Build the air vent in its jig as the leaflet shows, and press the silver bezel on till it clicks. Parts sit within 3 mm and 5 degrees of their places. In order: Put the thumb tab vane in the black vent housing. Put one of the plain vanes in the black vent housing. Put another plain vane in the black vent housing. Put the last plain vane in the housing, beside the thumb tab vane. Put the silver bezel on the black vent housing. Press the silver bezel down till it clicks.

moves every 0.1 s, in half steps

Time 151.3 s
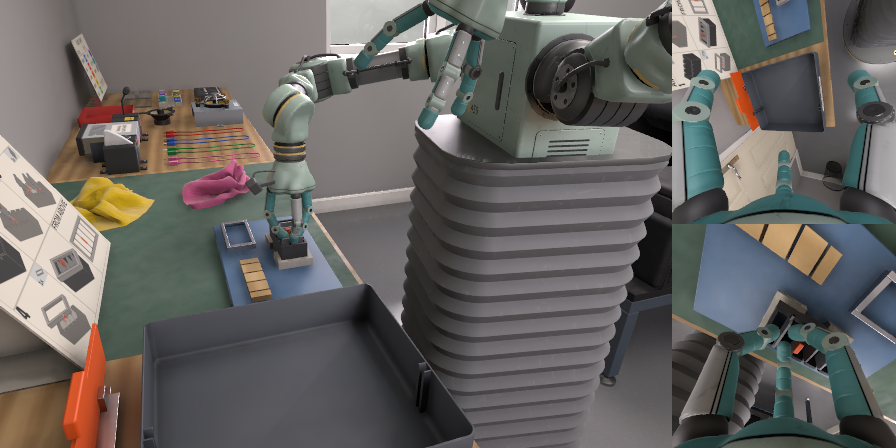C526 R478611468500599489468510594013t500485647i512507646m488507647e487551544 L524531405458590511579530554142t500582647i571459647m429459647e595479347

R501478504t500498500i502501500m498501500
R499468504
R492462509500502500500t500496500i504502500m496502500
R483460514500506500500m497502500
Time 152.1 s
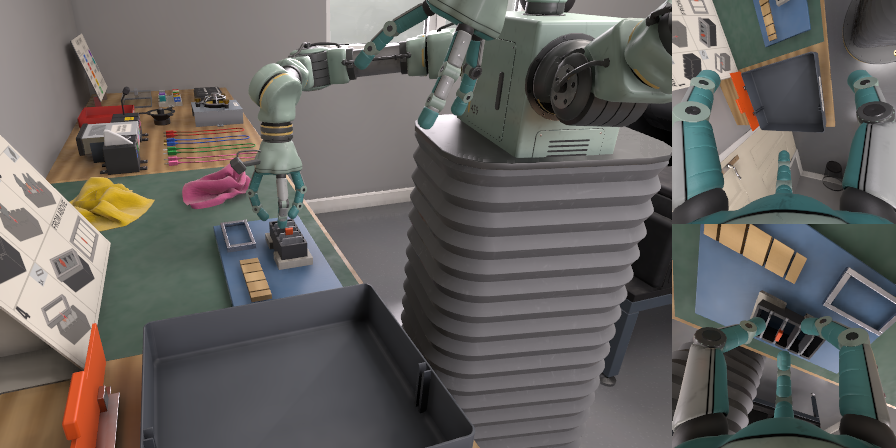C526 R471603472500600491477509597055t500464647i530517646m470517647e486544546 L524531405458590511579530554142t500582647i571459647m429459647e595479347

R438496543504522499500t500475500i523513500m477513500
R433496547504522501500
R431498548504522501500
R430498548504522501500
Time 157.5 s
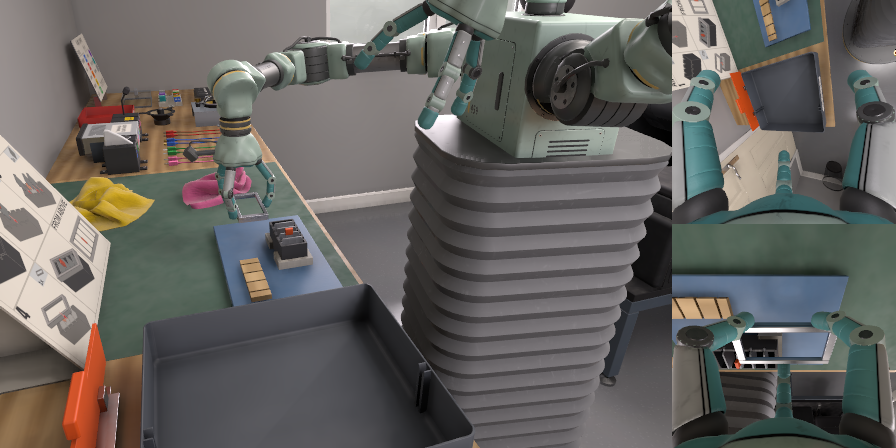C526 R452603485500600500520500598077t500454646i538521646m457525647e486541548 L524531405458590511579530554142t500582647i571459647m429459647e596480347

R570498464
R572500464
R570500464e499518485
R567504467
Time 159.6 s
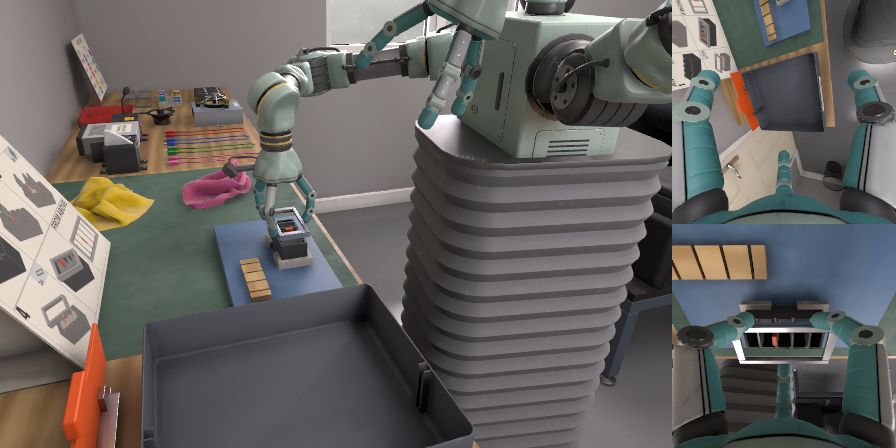C526 R472607474501600500521499598077t500454646i538521646m457525647e486547543 L524531405458590511579530554142t500582647i571459647m429459647e595480347

R501514502
R501516502
R501516504
R503514503
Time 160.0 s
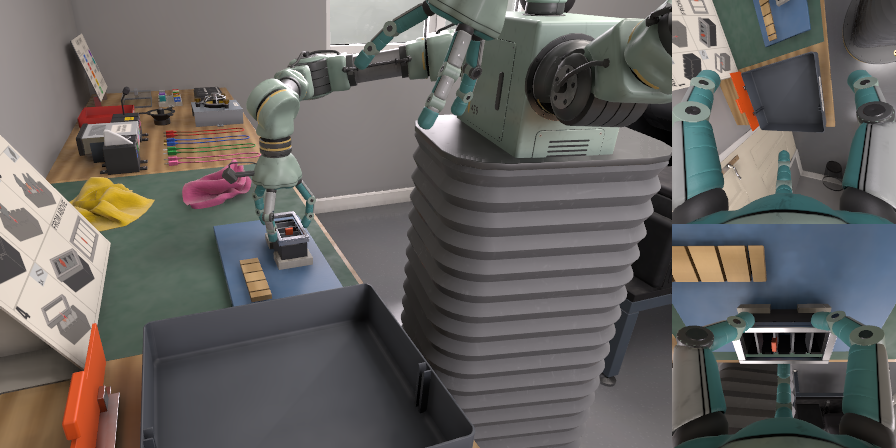C526 R472610474501600500521499598077t500454646i538521646m457525647e486549543 L524531405458590511579530554142t500582647i571459647m429459647e595480347

R503510503
R503506501
R501504502
hold
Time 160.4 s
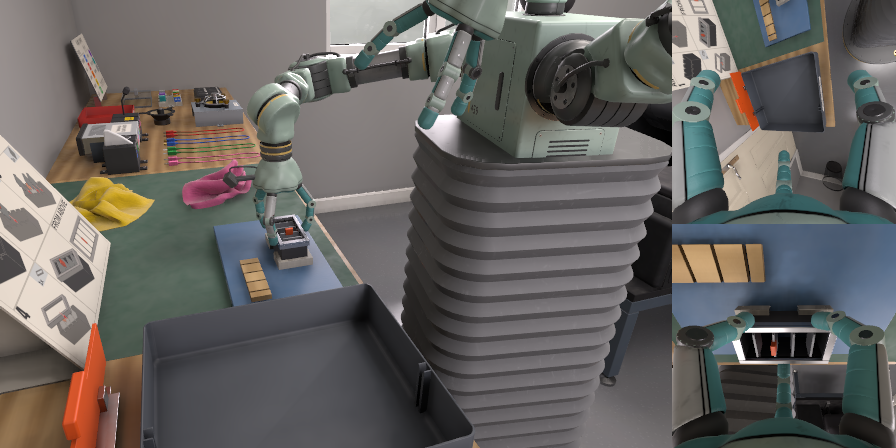C526 R472612474501600500521499598077t500454646i538521646m457525647e486550543 L524531405458590511579530554142t500582647i571459647m429459647e595480347

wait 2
Ri499501500m503498500
Rm501499500
Rt500499500i501500500m499500500
Rt500497500i502501500m498501500
Rt500496500i503502500m497502500
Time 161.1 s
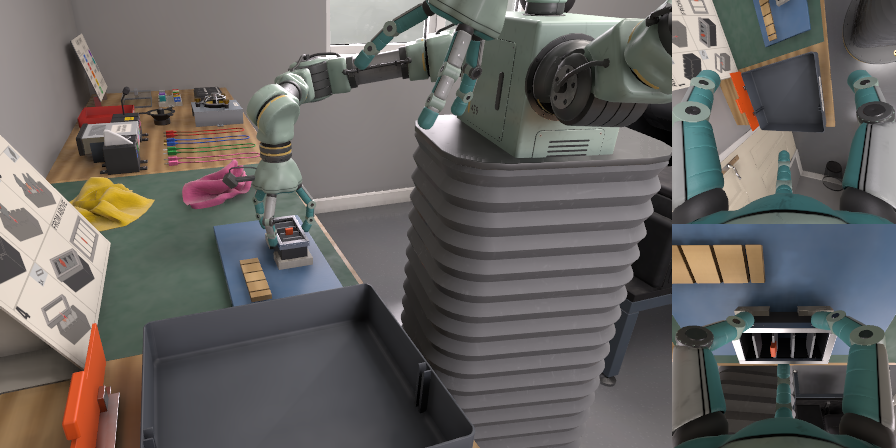C526 R472612474501600500521499598079t500453646i539521646m456525647e486550543 L524531405458590511579530554142t500582647i571459647m429459647e595480347

Rt500495500i504503500m496502500
Rt500494500i507505500m496503500
Rm499501500
Ri504504500
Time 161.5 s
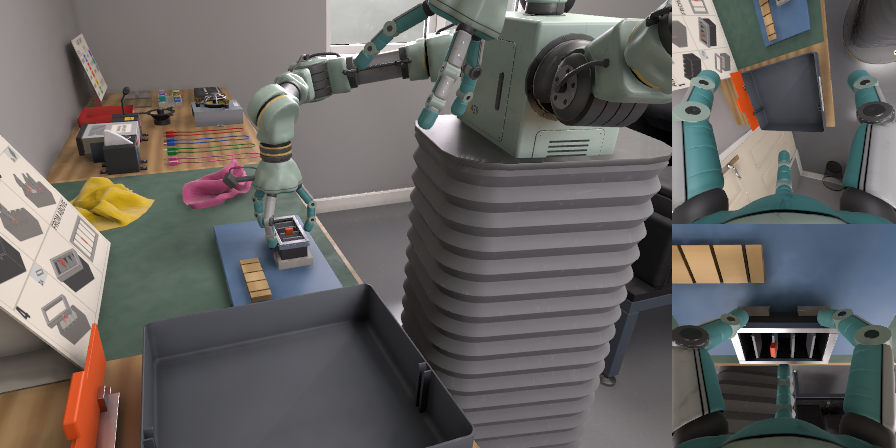C526 R472612474501600500521499598090t500447646i544524646m452527647e486550543 L524531405458590511579530554142t500582647i571459647m429459647e595480347

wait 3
R503496501
R503492501
R503486501
R503480501
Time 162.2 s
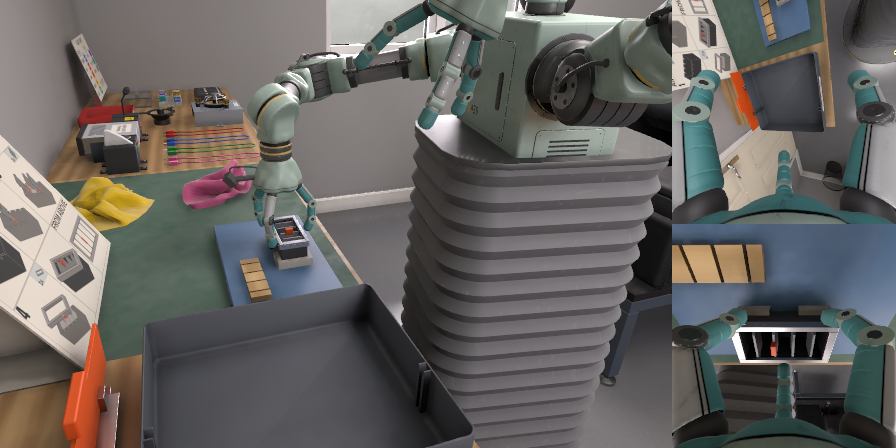C526 R472611474501600500521499598093t500446646i547527646m452527647e486549543 L524531405458590511579530554142t500582647i571459647m429459647e595480347

R503476503t500505501i496497501m503498500
R503476503t500512501i489493501m510494500
R503480503t500512500m510494500
R505486503t500512500i490494500m510494500
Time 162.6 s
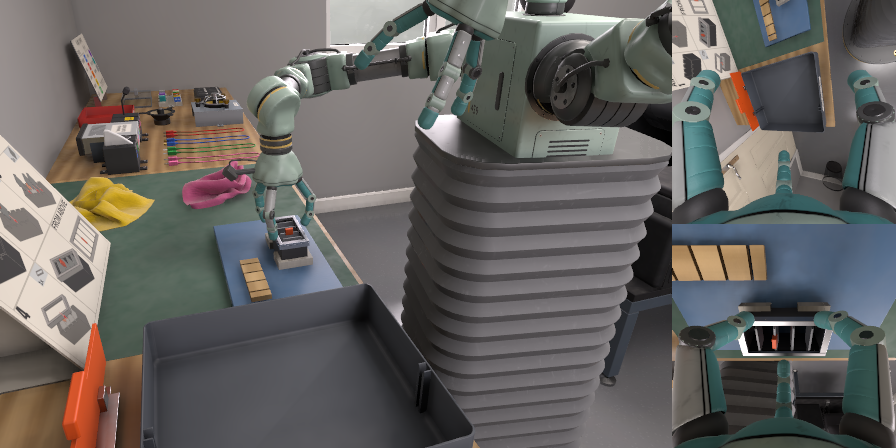C526 R472608474501600500521500598078t500454647i540523647m458524647e486547543 L524531405458590511579530554142t500582647i571459647m429459647e595480347

R506492504t500506500i495497500m509495500
R506496504t500505500i495497500m505498500
R506496504501498502500t500501500i499499500m501499500
R505498503t500506499i494497499m505497499
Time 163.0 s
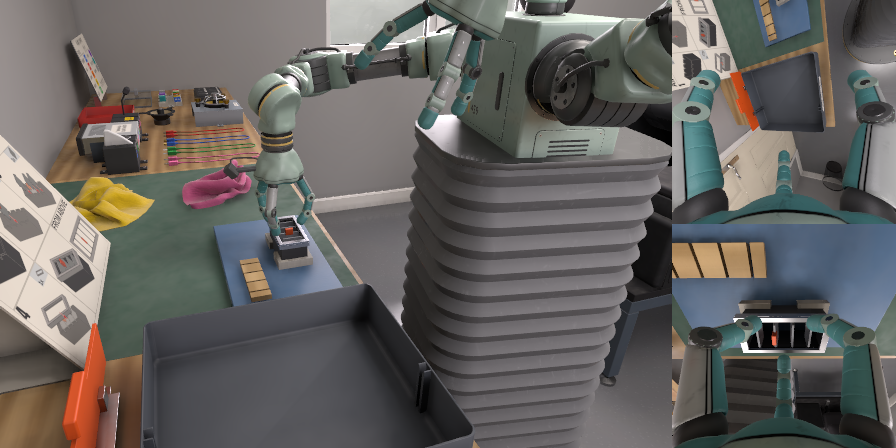C526 R472607475501600500521499598059t500463647i533519647m467519647e486547543 L524531405458590511579530554142t500582647i571459647m429459647e595480347

R505498503t500501500i498499500m502499500
R505498503m502499500
R505498503498500501500
hold
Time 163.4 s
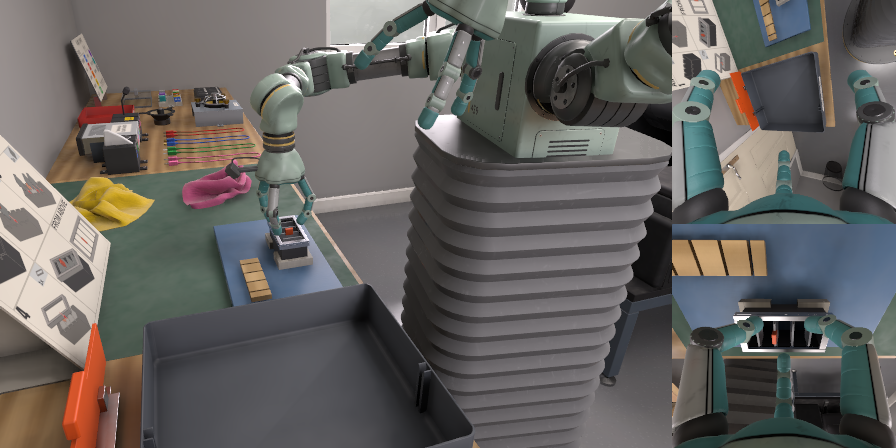C526 R473607475500600501520499598055t500465647i530517647m469518647e486547544 L524531405458590511579530554142t500582647i571459647m429459647e595480347

hold
hold
R501500502
R501502502
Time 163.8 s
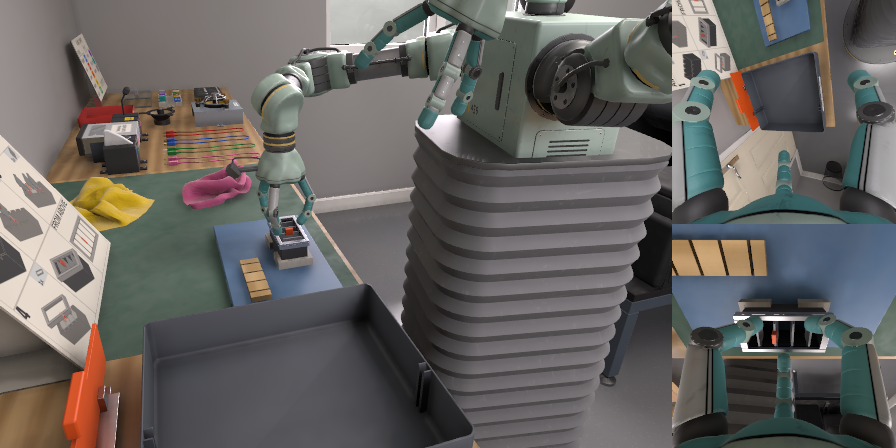C526 R473607475500600500520500598055t500464647i531517647m469518647e486547544 L524531405458590511579530554142t500582647i571459647m429459647e595480347

R503506501
R503510501
R503512503
R503512503
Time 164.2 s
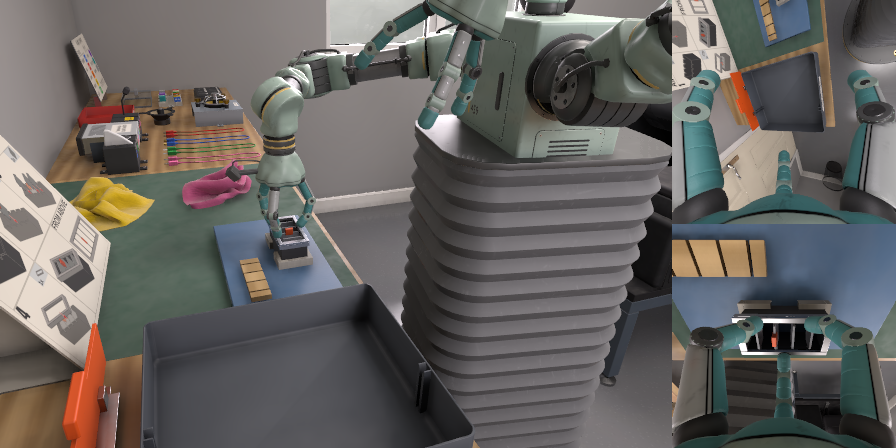C526 R473609475500600500521500598055t500464647i530517647m469518647e486548544 L524531405458590511579530554142t500582647i571459647m429459647e595480347

R503514503
R503518503
R501522504
R501526504
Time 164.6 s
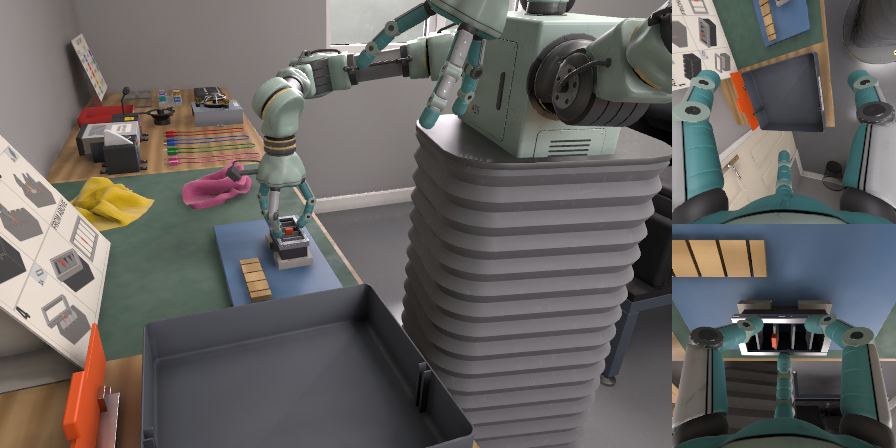C526 R473609475500600500521500598055t500464647i531518646m469518646e486548544 L524531405458590511579530554142t500582647i571459647m429459647e595479347

R501528504
Rm500500501
R501528504
Ri500500501
hold
Rt500499500
R503522503m500499502
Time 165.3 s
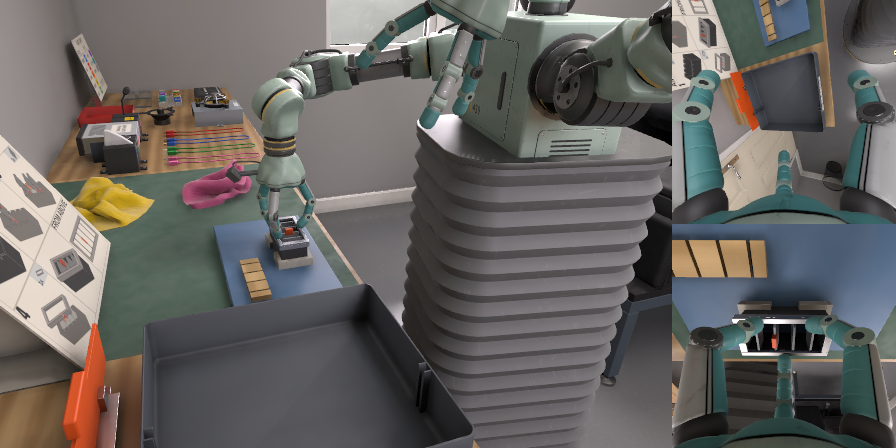C526 R473609474500600500520500598055t500465646i531518646m469518646e486548544 L524531405458590511579530554142t500582647i571459647m429459647e595479347

R503516503
R503506503i501499501
R503496503t500502500i498498500m502498500
R503486503t500506499i493496499m507496499
